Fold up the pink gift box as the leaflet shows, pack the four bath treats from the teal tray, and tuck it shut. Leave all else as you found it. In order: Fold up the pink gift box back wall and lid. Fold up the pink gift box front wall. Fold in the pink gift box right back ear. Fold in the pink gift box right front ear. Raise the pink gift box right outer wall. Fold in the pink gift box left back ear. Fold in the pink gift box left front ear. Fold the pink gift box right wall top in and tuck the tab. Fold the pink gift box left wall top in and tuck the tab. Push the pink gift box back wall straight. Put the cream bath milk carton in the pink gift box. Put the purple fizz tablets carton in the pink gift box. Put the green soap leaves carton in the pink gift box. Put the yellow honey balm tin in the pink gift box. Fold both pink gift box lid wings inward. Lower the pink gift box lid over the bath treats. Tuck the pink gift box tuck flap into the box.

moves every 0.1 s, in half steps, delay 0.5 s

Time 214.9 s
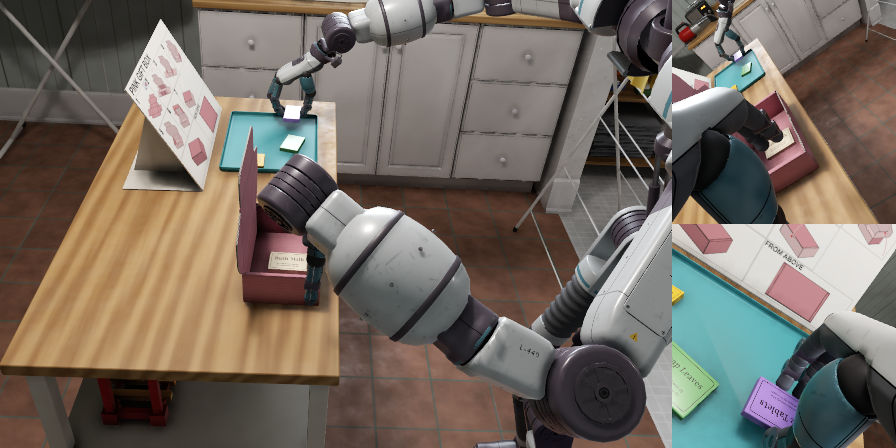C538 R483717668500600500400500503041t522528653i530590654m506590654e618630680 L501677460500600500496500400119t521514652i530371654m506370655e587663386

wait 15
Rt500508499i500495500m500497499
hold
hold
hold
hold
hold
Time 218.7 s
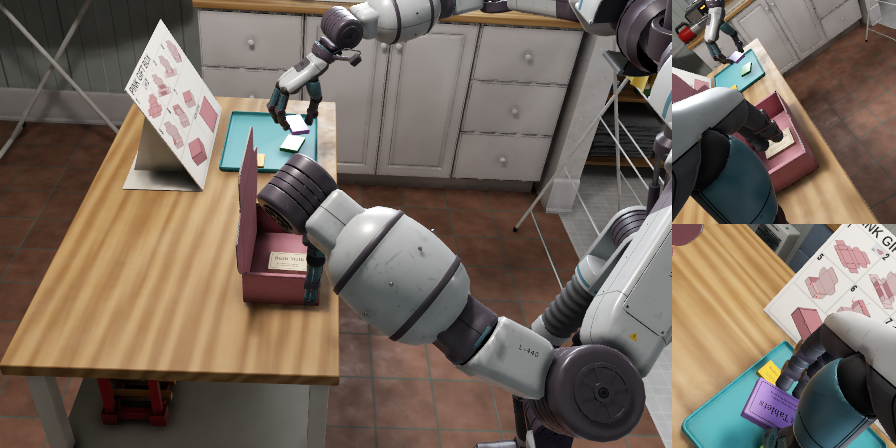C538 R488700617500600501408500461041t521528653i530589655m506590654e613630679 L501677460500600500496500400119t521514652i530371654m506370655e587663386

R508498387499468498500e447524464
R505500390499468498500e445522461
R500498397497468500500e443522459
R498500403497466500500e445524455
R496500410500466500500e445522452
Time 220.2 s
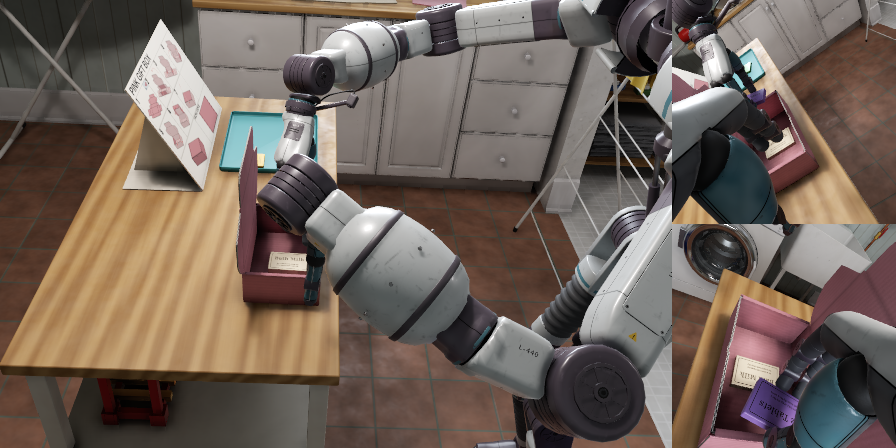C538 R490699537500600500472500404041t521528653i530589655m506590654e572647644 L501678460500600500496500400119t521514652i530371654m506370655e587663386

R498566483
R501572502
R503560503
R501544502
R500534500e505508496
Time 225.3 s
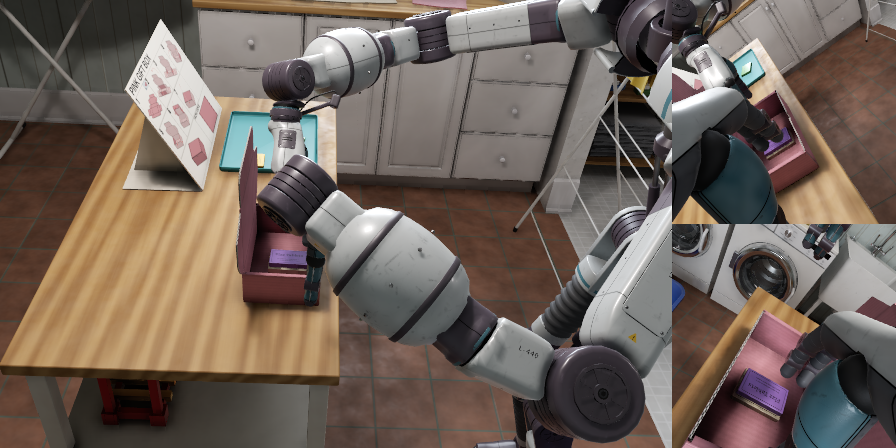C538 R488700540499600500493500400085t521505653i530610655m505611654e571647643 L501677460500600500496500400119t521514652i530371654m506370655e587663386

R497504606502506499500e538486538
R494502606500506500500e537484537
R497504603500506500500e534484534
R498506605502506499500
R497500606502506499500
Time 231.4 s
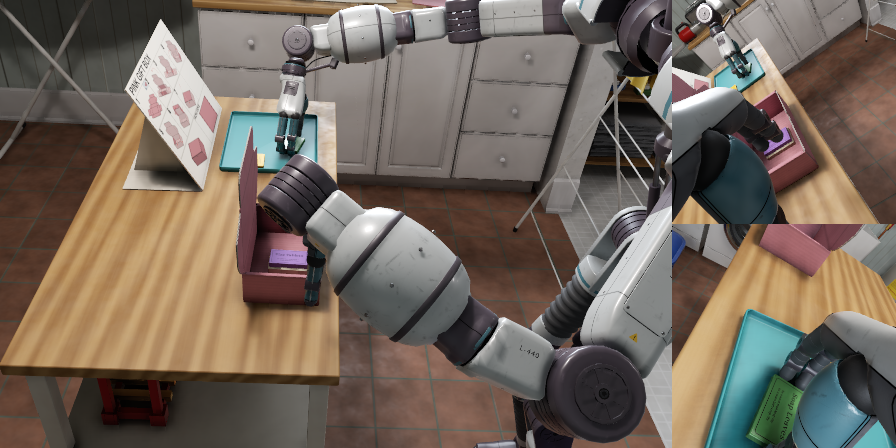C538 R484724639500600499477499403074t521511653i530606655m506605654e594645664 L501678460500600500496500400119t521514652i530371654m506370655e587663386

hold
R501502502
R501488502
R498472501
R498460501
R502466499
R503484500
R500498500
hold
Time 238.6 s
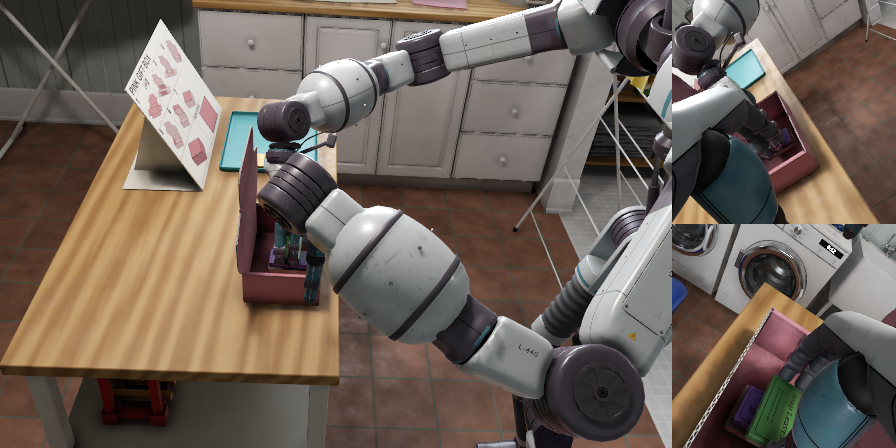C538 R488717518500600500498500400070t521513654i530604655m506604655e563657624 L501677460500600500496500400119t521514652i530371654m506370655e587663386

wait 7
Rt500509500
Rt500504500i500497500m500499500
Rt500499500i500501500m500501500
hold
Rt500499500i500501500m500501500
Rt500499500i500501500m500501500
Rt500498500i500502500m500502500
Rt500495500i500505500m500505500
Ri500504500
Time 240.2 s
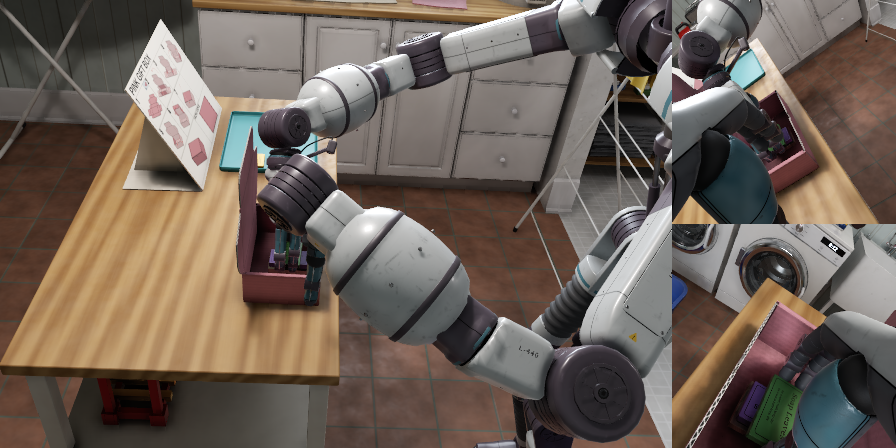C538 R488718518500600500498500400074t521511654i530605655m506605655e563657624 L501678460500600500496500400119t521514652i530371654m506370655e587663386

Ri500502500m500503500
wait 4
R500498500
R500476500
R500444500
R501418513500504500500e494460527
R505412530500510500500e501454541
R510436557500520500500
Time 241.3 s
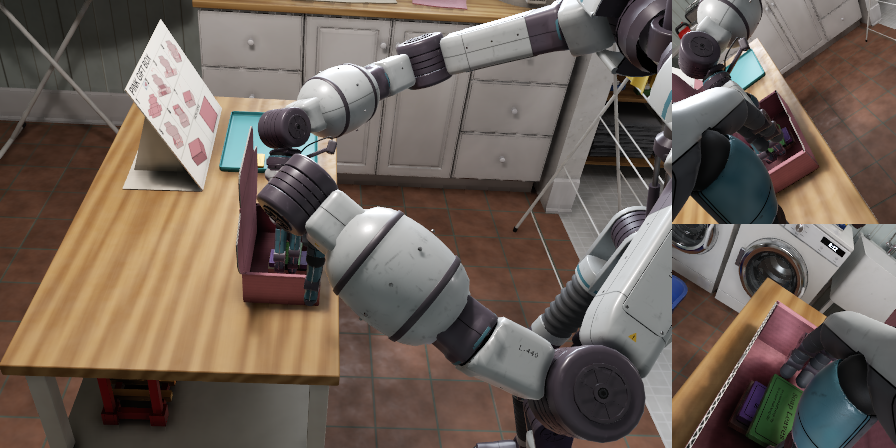C538 R488718518500600500498500400083t521506654i530610655m506610655e563657624 L501677460500600500496500400119t521514652i530371654m506370655e587663386

R514474586500530500500
R515498603499534498500
R516500607499534498500
R517500605500536500500e568478581
R517502602502536499500e570474577
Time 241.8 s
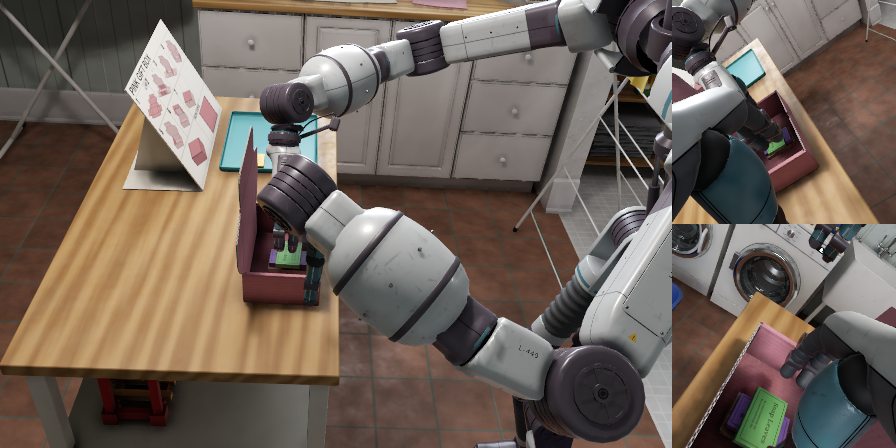C538 R489701522499600500493500400083t521506654i530610655m506610654e565649634 L501677460500600500496500400119t521514652i530371654m506370655e587663386

R515500603502534499500e572474570
R517500605500534500500e573472566
R513502603500536500500
R504502597500536500500
R491500587500534500500
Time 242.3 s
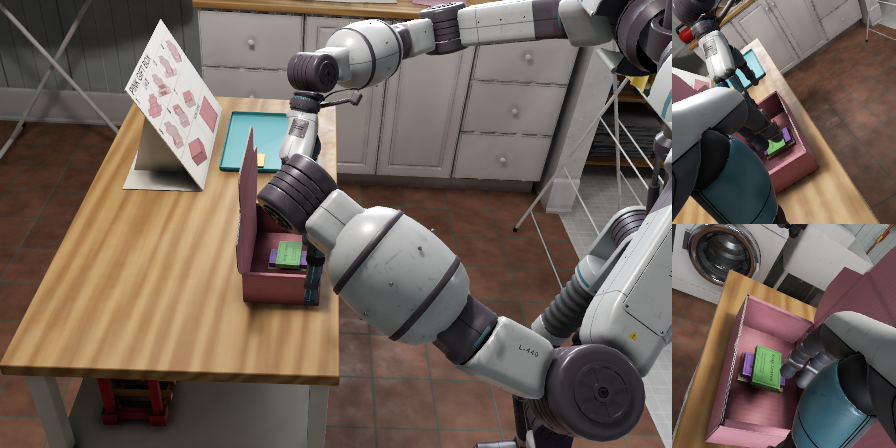C538 R493699549500600500461500408083t521506654i530610655m506610654e583644656 L501678460500600500496500400119t521514652i530371654m506370655e587663386

R482504580500534500500
R468506570502536499500
R457504564503536500500
R450506559501536502500
R447508554501534502500
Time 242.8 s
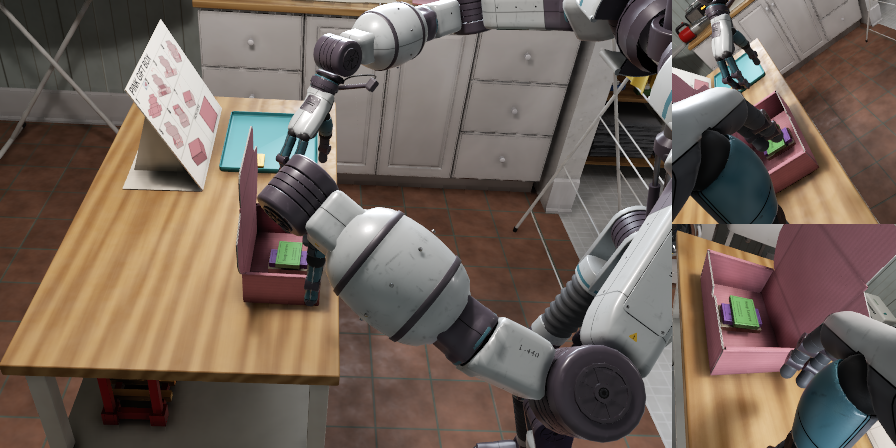C538 R496699576500600500433499426083t521506654i530610655m506610654e600638670 L501677460500600500496500400119t521514652i530371654m506370655e587663386

R442506553501534502500e484502490
R440504552501536502500
R440504552501536502500
R440508550501536502500
R441514551503536500500
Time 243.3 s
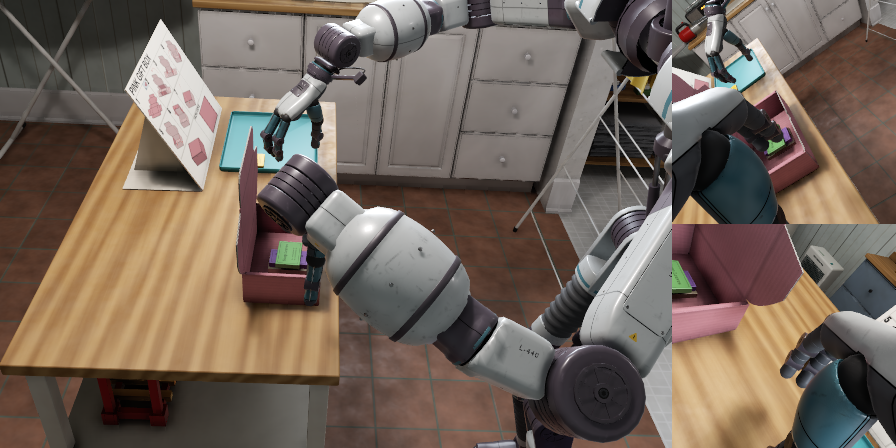C538 R486701594500600499412500452083t521506654i530610655m506610654e602637671 L501678460500600500496500400119t521514652i530371654m506370655e587663386

R443522550503534500500
R456548538501526502500
R476574518501514502500
R492566507e494522487
R497530500
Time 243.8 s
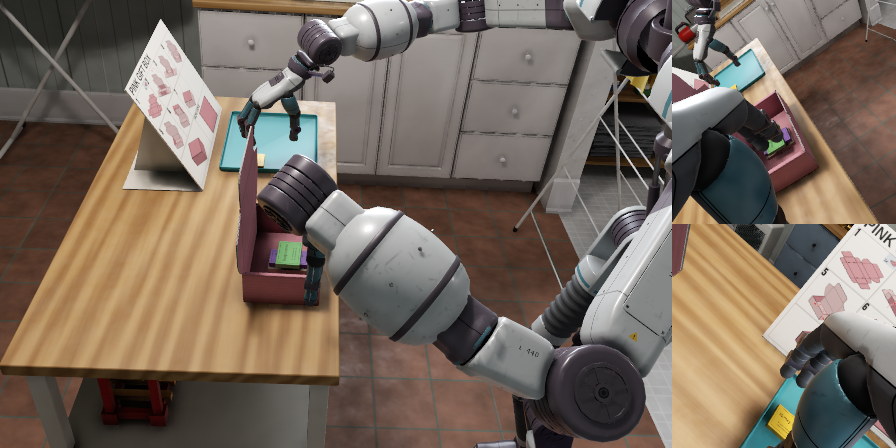C538 R470702608500600499401500483083t521506654i530610655m506610654e596640667 L501678460500600500496500400119t521514652i530371654m506370655e587663386

R499504498503500503500
hold
R502502499
R500500500
hold
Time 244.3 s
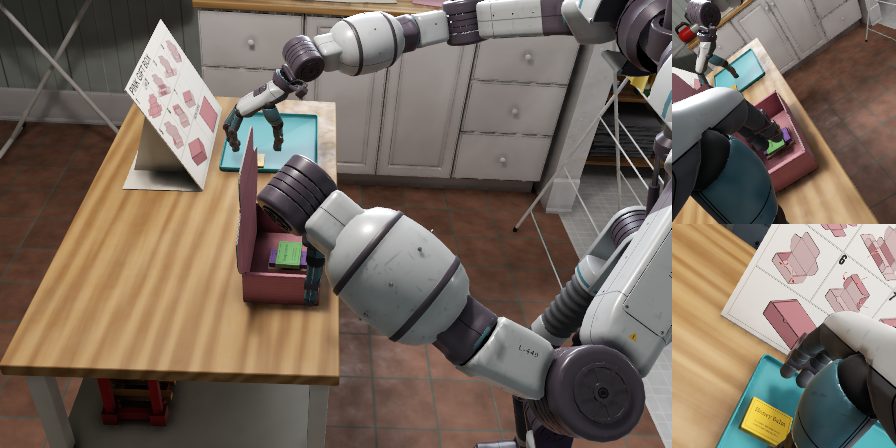C538 R462715616501600499400501499083t521506654i530610655m506610654e593645663 L501678460500600500496500400119t521514652i530371654m506370655e587663386

hold
hold
hold
hold
hold
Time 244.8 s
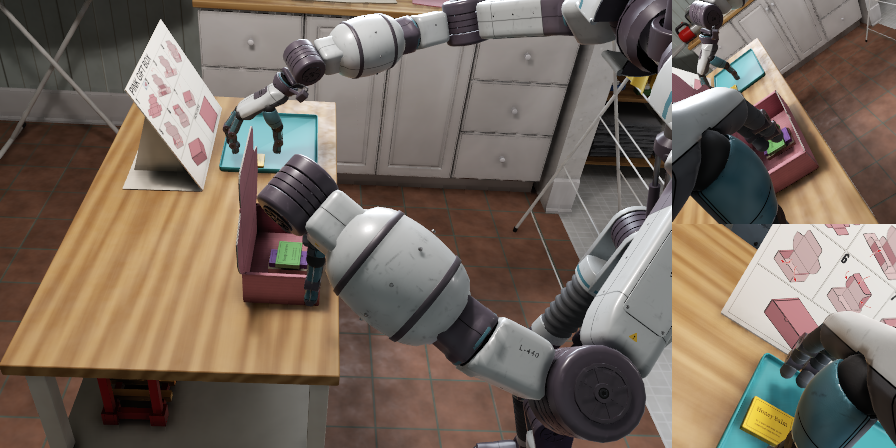C538 R462715615500600500400500499083t521506654i530610655m506610654e593645663 L501678460500600500496500400119t521514652i530371654m506370655e587663386

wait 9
R500522500t500499500m500499500
R501544502t500502500i500496500m500496500
R501550502t500506500i500493500m500492500
R498534501t500509500i500490500m500490500
R500518500t500509500i500489500m500489500
R502510499t500509499i500490500m500495500
Rt500509500i500495500m500495500
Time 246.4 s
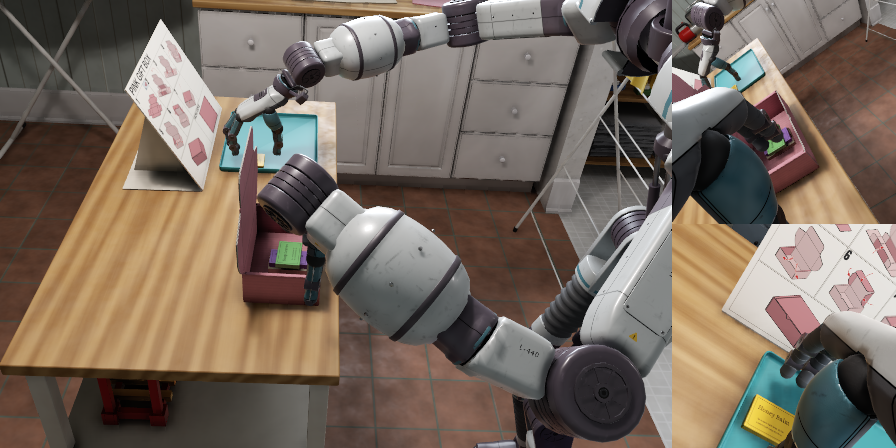C538 R462720615500600500400500499082t521506654i530609655m506609655e593647662 L501678460500600500496500400119t521514652i530371654m506370655e587663386

Rt500509500i500495500m500496500
Rt501507499i500492499m500495499
Rt502518498i500485498m500492499
Rt502527495i500479496m500491498
Rt502522496i500486498
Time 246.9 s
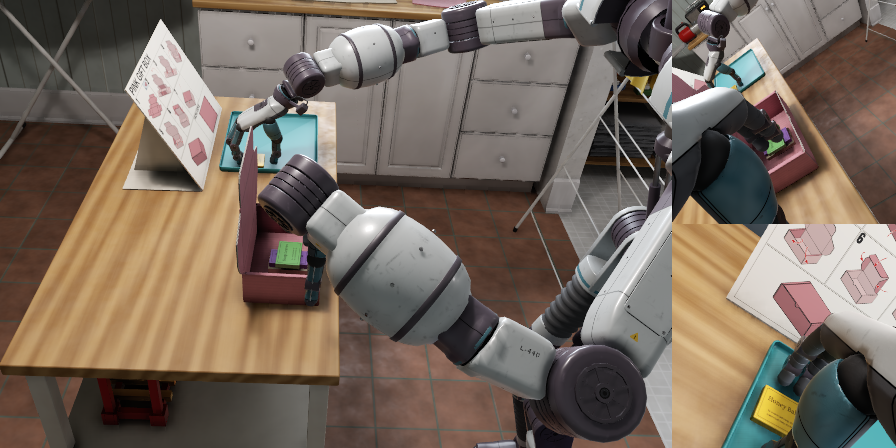C538 R462724615499600500400499499060t521517653i530597655m506597654e593649661 L501678460500600500496500400119t521514652i530371654m506370655e587663386

Rt501513498i500491499m500493499
Rt500504500i499496500m500496500
Rt500498501i499500501m500498501
Rt500501500i500499500
Rt501504499i500497499m500498500
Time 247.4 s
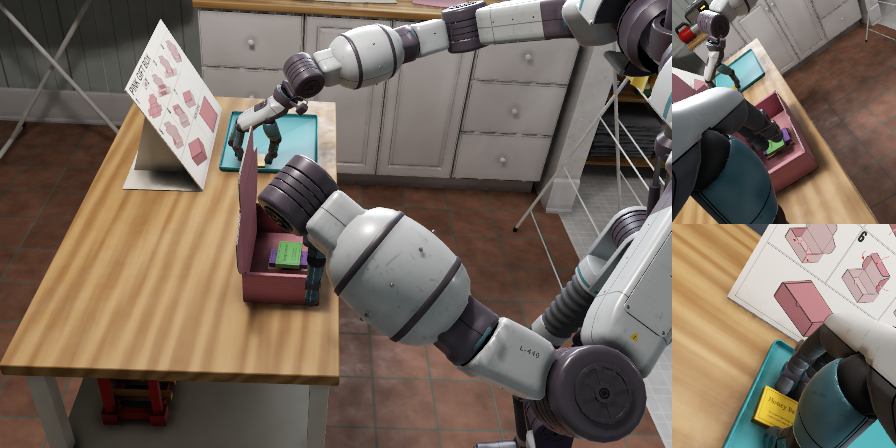C538 R462724615500600500400500499035t522530652i530584653m506587653e593649661 L501678460500600500496500400119t521514652i530371654m506370655e587663386

Rt501508498i500494499m500495499
Rt501508499
R501508502
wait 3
R501496502
R501480502
R500466500
R500460500
R502474499
hold
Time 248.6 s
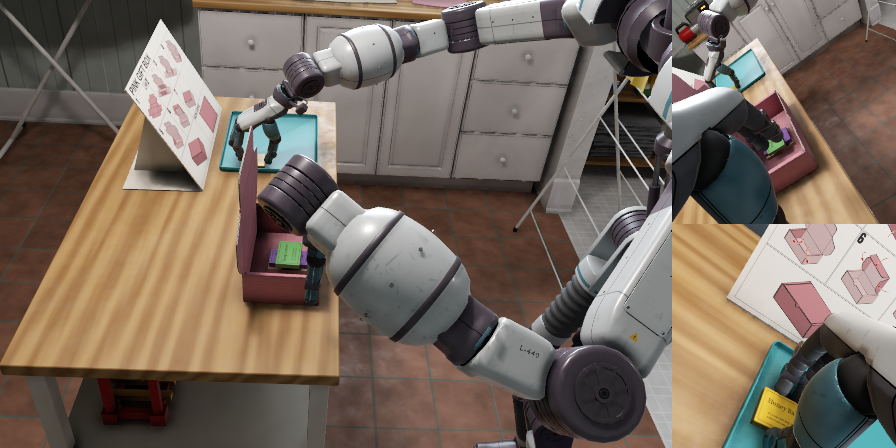C538 R462724615500600500400500499036t522528653i530583654m506585654e593649661 L501678460500600500496500400119t521514652i530371654m506370655e587663386

hold
hold
hold
hold
hold
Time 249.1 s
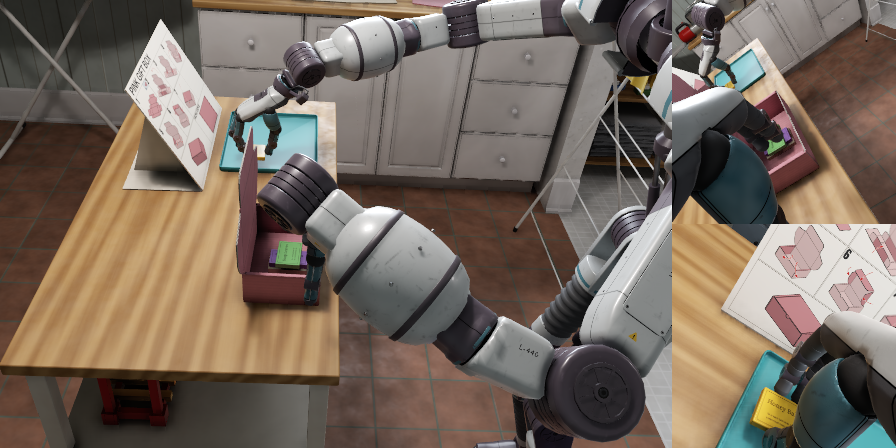C538 R462716615499600500400499499036t522527653i530583654m506584654e593647662 L501677460500600500496500400119t521514652i530371654m506370655e587663386

hold
hold
hold
hold
hold
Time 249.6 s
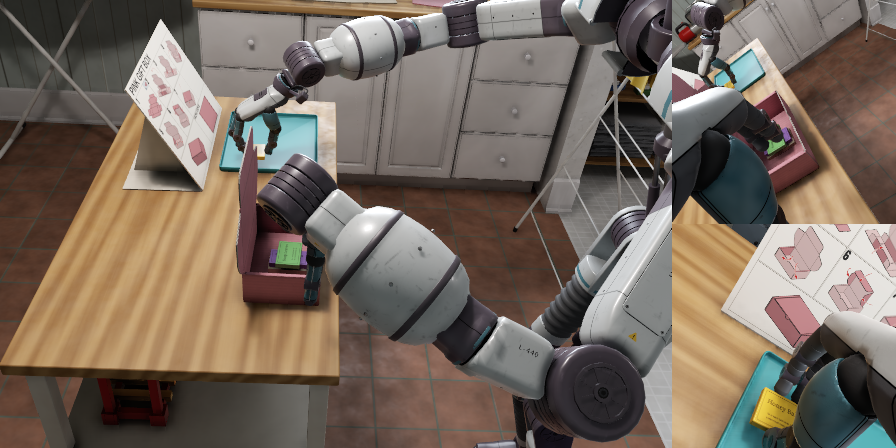C538 R462717615500600500400500499036t522527653i530583654m506584654e593646662 L501677460500600500496500400119t521514652i530371654m506370655e587663386

hold
hold
hold
hold
hold
Rt499509498
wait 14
R503454497e499476511
R508412493500496500500
R524412476500484500500t501508499
R549450455499472498500
R559478449499466498500
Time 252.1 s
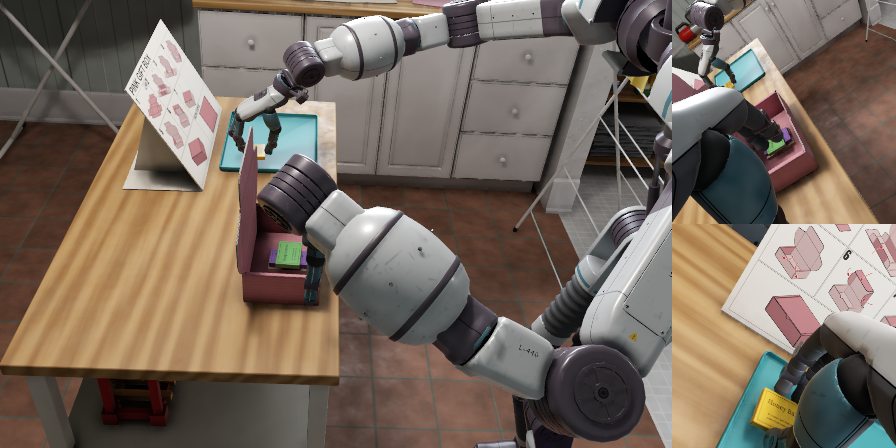C538 R462717615500600500400500499036t521527653i530583654m506584654e593647662 L501677460500600500496500400119t521514652i530371654m506370655e587663386

R556490449499464498500
R558498447499464498500
R558498447499464498500
R558496447499464498500
R558498445499464498500
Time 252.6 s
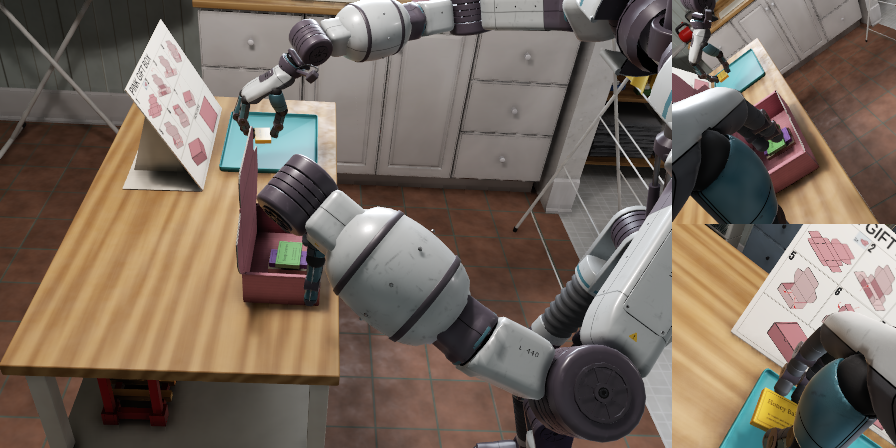C538 R469701609499600500401499485036t521527653i530583654m506584654e598639668 L501678460500600500496500400119t521514652i530371654m506370655e587663386

R555498444499464498500e507490508
R550498441499464498500
R541500435499464498500
R532500427499464498500
R519498418499464498500
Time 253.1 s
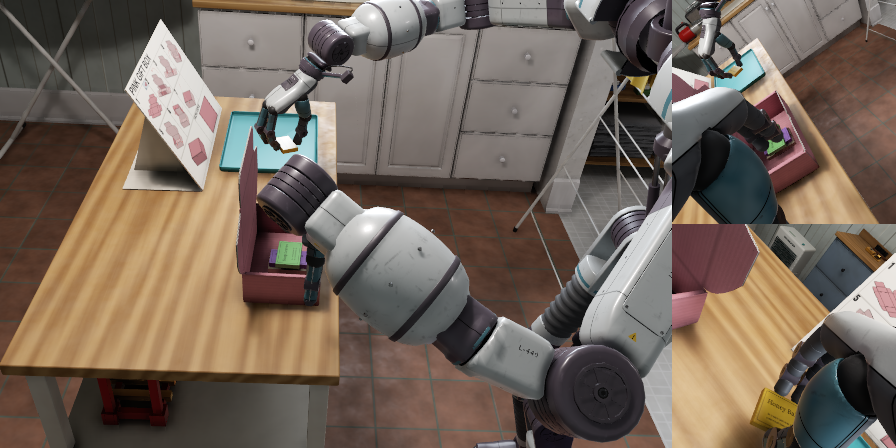C538 R485700595499600501411500454036t522527653i530583654m506584654e603637672 L501677460500600500496500400119t521514652i530371654m506370655e587663386

R506498413499464498500
R494500405499464498500
R487502400499466498500e429524443
R485500397499466498500e425520435
R483500395499464498500e426520430
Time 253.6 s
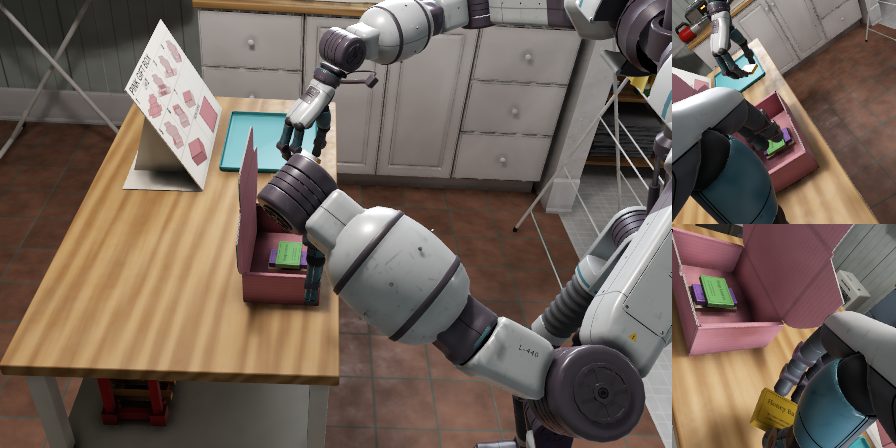C538 R496699578499600501431500427036t522527653i530583654m506584654e599638669 L501677460500600500496500400119t521514652i530371654m506370655e587663386

R485500397500464500500
R485500397500466500500
R485498397500466500500
R484504400500466500500
R486522414500472500500
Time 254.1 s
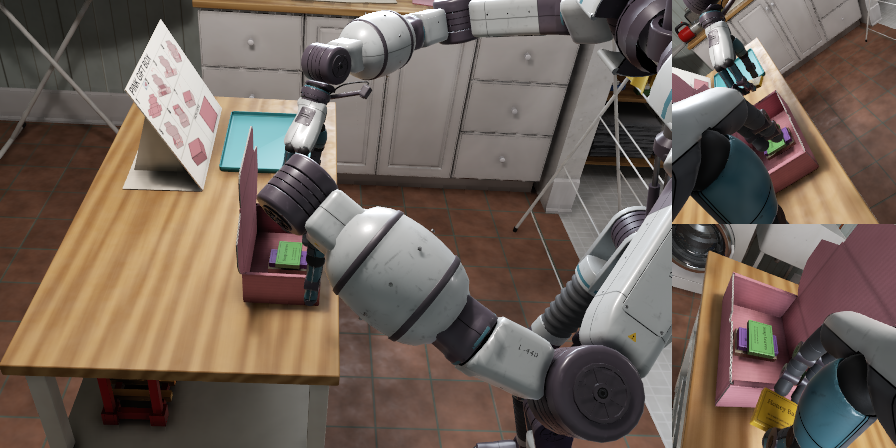C538 R494699552500600500459500409036t522527653i530583654m506584654e581645654 L501677460500600500496500400119t521514652i530371654m506370655e587663386

R489542433500478500500e465518435
R495556464e484520461
R499556490498496501500
R501550502
R501538502
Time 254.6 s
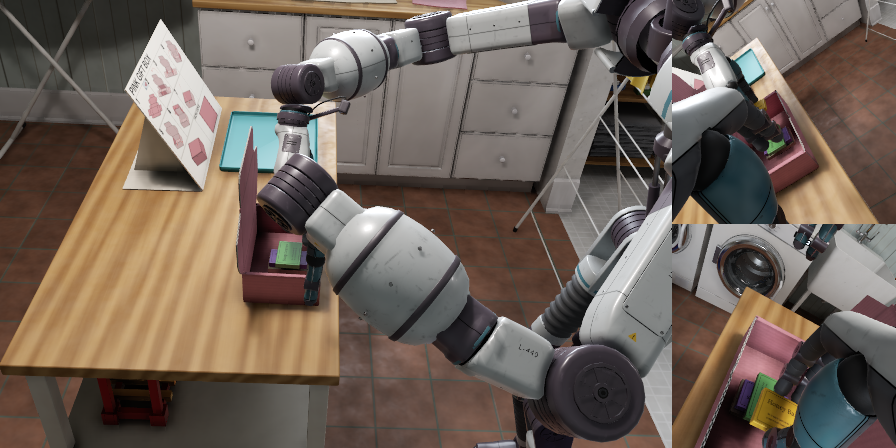C538 R489700524500600500490500400036t522527653i530583654m506584654e564650631 L501678460500600500496500400119t521514652i530371654m506370655e587663386

R498518501
hold
R500502500
hold
hold
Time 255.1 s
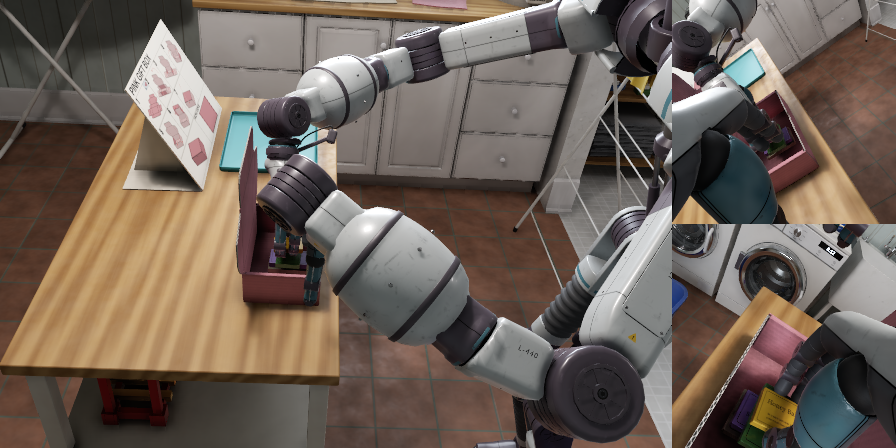C538 R489714517500600500498500400036t522527653i530583654m506584654e563656625 L501677460500600500496500400119t521514652i530371654m506370655e587663386

hold
hold
hold
hold
hold
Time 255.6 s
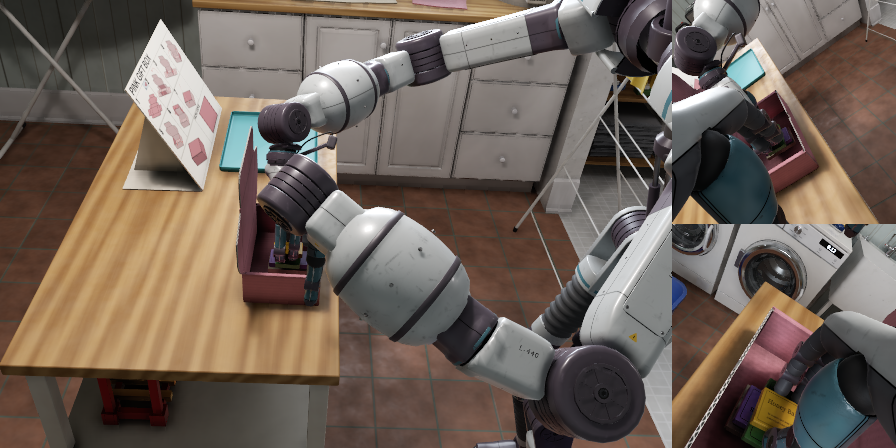C538 R488715518500600500498500400036t522527653i530583654m506584654e563656625 L501678460500600500496500400119t521514652i530371654m506370655e587663386

Rt500506499i500497499m500497499
Rt500502500i500499500m500499500
Rt500499500i500501500m500501500
hold
Rt500499500i500501500m500501500
Rt500499500i500501500m500501500
Rt500497500i500503500m500503500
Rt500495500i500505500m500505500
Ri500506500m500505500
R500500500t500499500m500504500
Rt500501500i500503500
hold
Rt500501500m500499500
hold
R500494500i500499500
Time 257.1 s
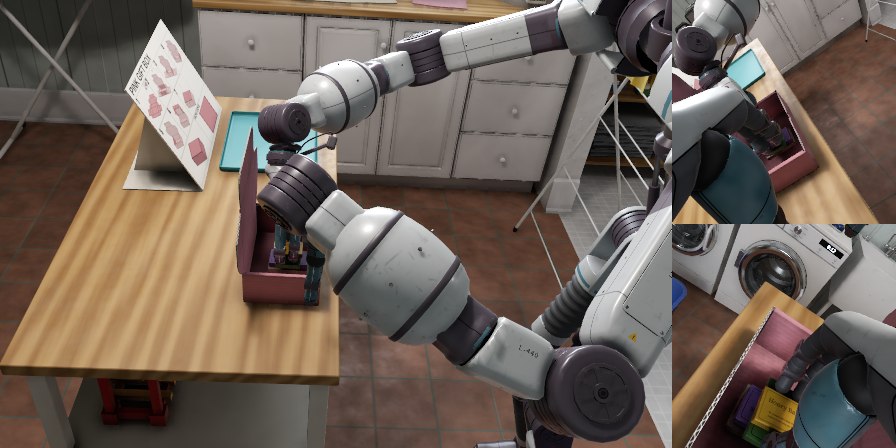C538 R488715518500600500498500400048t521521653i530589654m505590654e563656625 L501678460500600500496500400119t521514652i530371654m506370655e587663386

R500466500i500498500
R500434503i500500501m500502500
R503414519498498501500t500501500i500501500e495460528
R509410537497496503500i500502500
R514418565495494504500
R518430582493492504500
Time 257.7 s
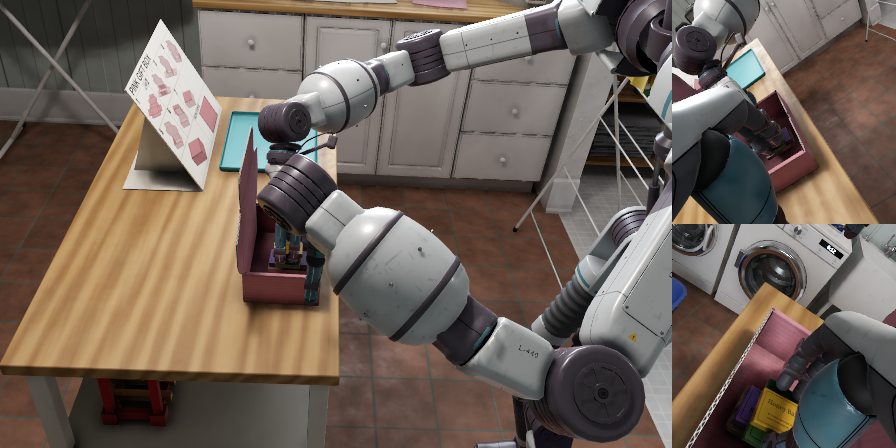C538 R489712518500600500498500400047t521523653i530590654m505590654e562655626 L501678460500600500496500400119t521514652i530371654m506370655e587663386

R520438594491492505500
R516438595491490505500e548472570
R506436593488486505500e540470558
R494434590487480506500
R485436590487474506500
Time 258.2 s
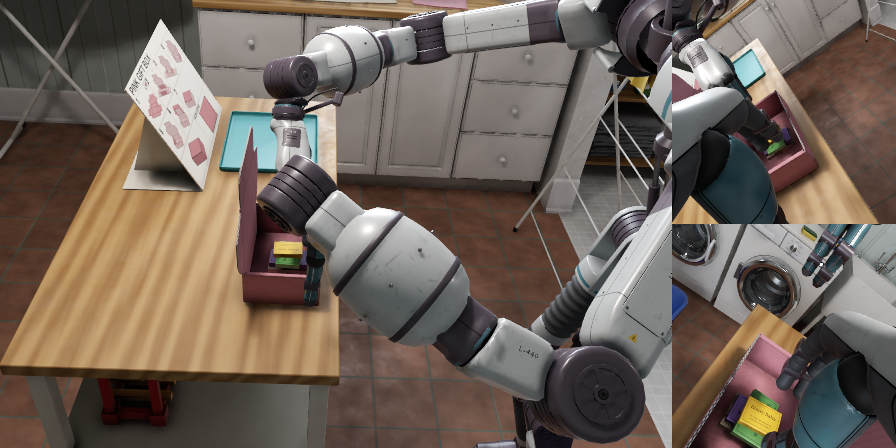C538 R491690530496600496502496400048t522524653i530592654m505592654e566646638 L501678460500600500496500400119t521514652i530371654m506370655e587663386

R479438582487474506500
R482460553491484502500
R493488519497494500500
hold
R499500498
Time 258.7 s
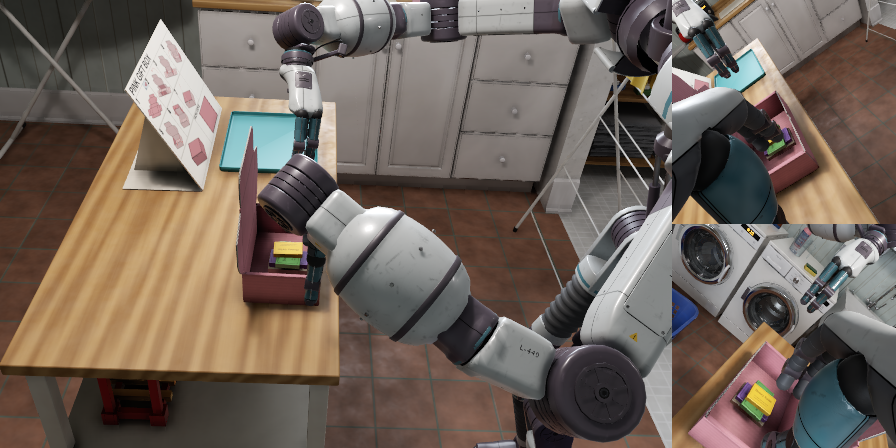C538 R492673554491598484518486403048t522524653i530592654m505592654e577640653 L501678460500600500496500400119t521514652i530371654m506370655e587663386

hold
hold
hold
hold
hold
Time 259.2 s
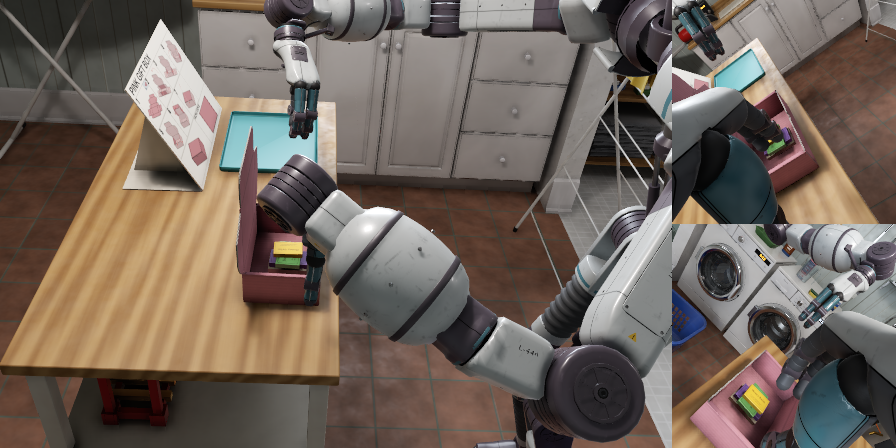C538 R490668560490597479526482405048t522524653i530592654m505592654e577638654 L501678460500600500496500400119t521514652i530371654m506370655e587663386

hold
hold
hold
hold
hold
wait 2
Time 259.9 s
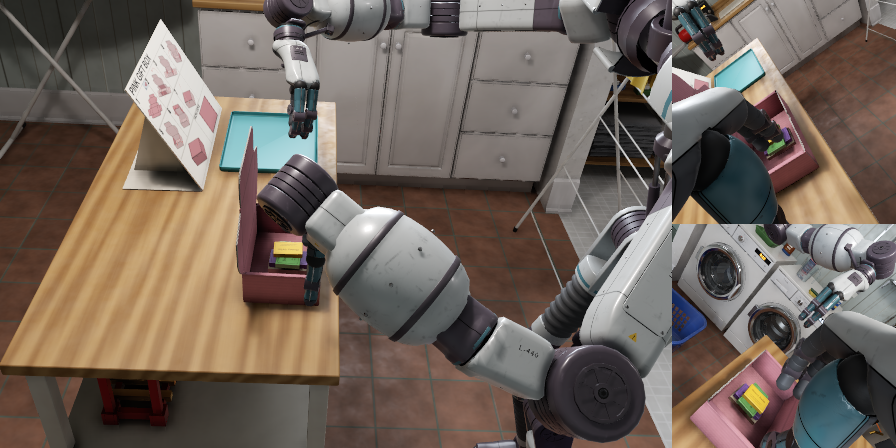C538 R490668560491597480526483405048t522524653i530592654m505592654e577638654 L501678460500600500496500400119t521514652i530371654m506370655e587663386

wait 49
R478498490502486499500t500502500i500498500m500498500 L483486523508510503500t500492502i500506501m500502500
R458498479502472499500t500504500m500499500 L466472546515520508500t500488502i500509501m500506500
R445498473503468497500t500501500i500500501e424486425 L455468555519526510500t500486501i500511501m500509500
R445500476503468497500t500503500i500499500m500499500e426480421 L454472553519526510500t500488500i500511500m500511500
R449496475503466497500t500499500i500499500e428476417 L452472552516526510500t500490500i500511500m500511500
R452492475503466497500i500499500e430472410 L450472549514528507500t500490500i500511500m500511500
R452496475504468499500t500499500e433470405 L446484544507532502500t500489500i500510500m500511500
R451496477503470500500e441466405 L442490540503532500500t500489500i500511500m500511500
R467498486503482500500 L442494534500532500500t500490500i500511500m500511500e428434557
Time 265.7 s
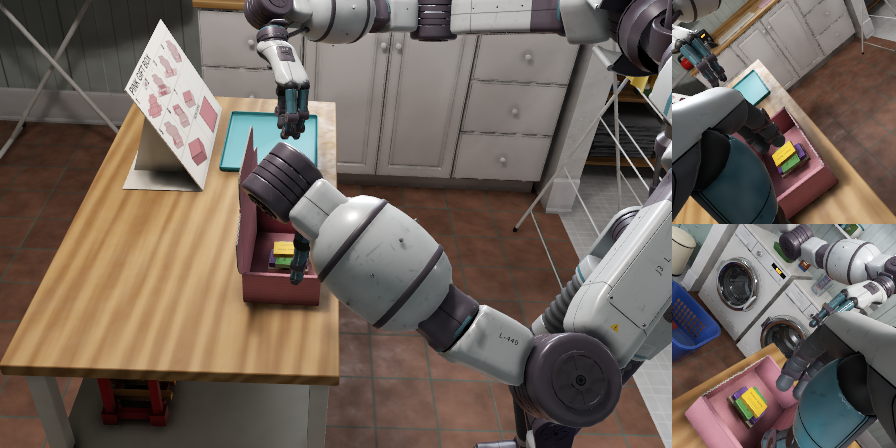C538 R482667557496598479543483411045t522526653i530591655m505591654e563636639 L494672469495599512481511402102t521501653i530381655m506377655e578663396

R489500496503494500500 L444498530497532500500t500490500i500511500m500511500e430418548
L447492527497532500500t500492500i500505500m500511500e431412552
R504496502 L455490528497530500500t500493500i500505500m500510500e439418561
L473494515497518500500t500498500i500504500m500505500e463446537
L490498504t500502500i500501500m499500500e488474508
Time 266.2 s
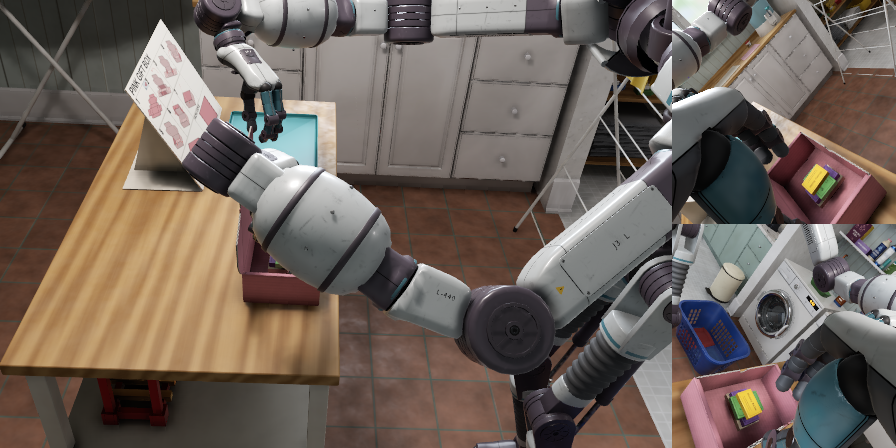C538 R469666550503598479566482427044t522525653i530590655m505590654e547629617 L479667482498597522454519413068t521485653i530399655m506394655e559653413

L499504496498500501500t500495499i500505499m500502499e499494493
Lt500499500i500501500m500502500
Lt500497500i500503500m500501500
Lt500501500i500499500m500501500
Li500499500
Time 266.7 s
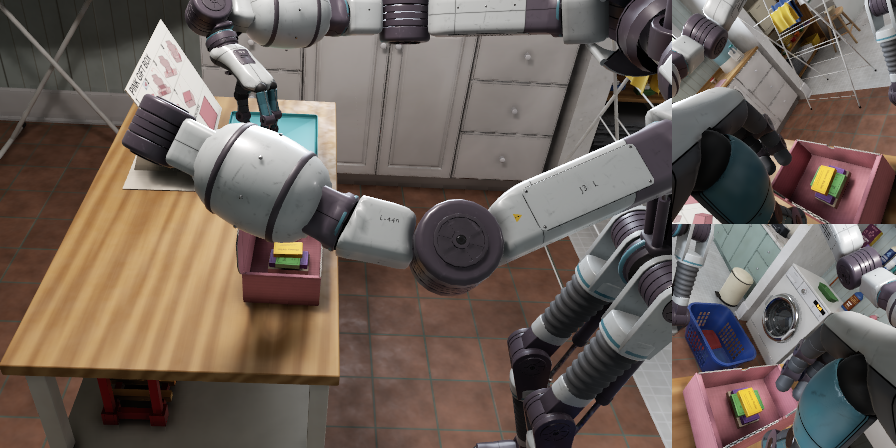C538 R469666551503598480567483427044t522525653i530590655m505590654e547629617 L468665488504598521435518426047t521475653i530409655m506408655e547637424

hold
hold
L500502497
hold
R500500500
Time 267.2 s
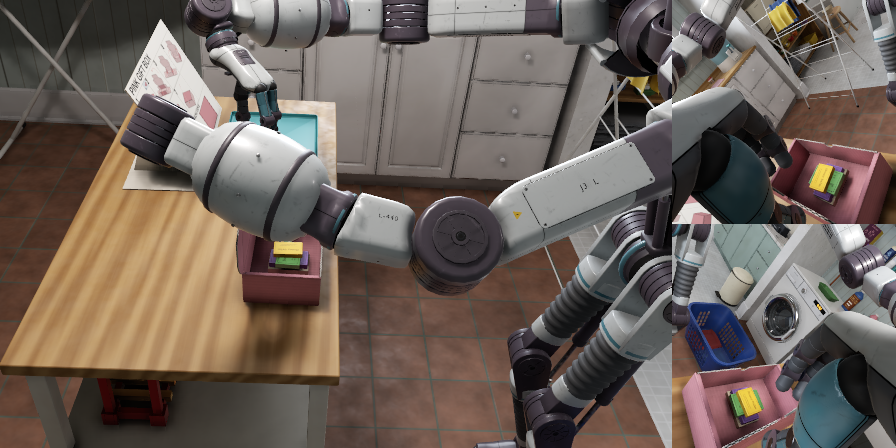C538 R469666550503598481567484427044t522525653i530590655m505590654e547629617 L468666488503598520435518426043t521474653i530411654m506409654e547636423

L498500501
hold
R500520500500496500500 L500518500500504500500
R503554500502490499500 L503554500500508500500
R503576500502490499500 L503576500499510498500
